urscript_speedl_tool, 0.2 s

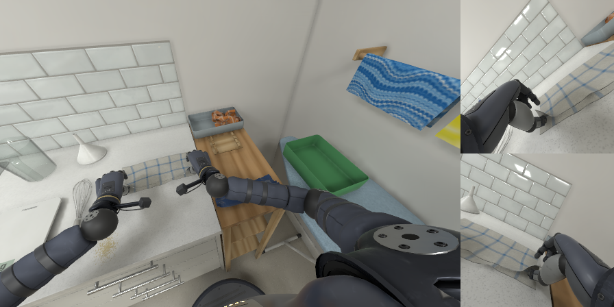R -168 504 432, -46 77 44, -27 -59 76, 14, tips 15 26 125, 15 66 125, 6 44 74, -10 40 66, -22 39 59. L -387 503 342, -26 81 53, 27 59 -76, 15, tips 15 -25 125, 15 -66 126, 7 -43 74, -10 -40 66, -21 -39 60. Base. Head -20 46. Camera 1442, 0 72 70, 100 0 0

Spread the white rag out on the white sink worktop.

speedl(in_tool([0.017, -0.016, -0.061, 0.00, 0.00, 0.00]), a=5) # right
rq_move(171) # right
set_thumb([0.000, 0.000, 0.000]) # right
set_index([0.000, 0.000, 0.000]) # right
set_middle([0.000, 0.000, 0.000]) # right
set_ring([0.000, 0.000, 0.000]) # right
set_little([0.000, 0.000, 0.000]) # right
speedl(in_tool([-0.003, 0.016, -0.061, 0.00, 0.00, 0.00]), a=5) # left
rq_move(194) # left
set_thumb([0.000, 0.000, 0.000]) # left
set_index([0.000, 0.000, 0.000]) # left
set_middle([0.000, 0.000, 0.000]) # left
set_ring([0.000, 0.000, 0.000]) # left
set_little([0.000, 0.000, 0.000]) # left
set_base([0.000, 0.000, 0.00])
set_head([0.00, 0.00])
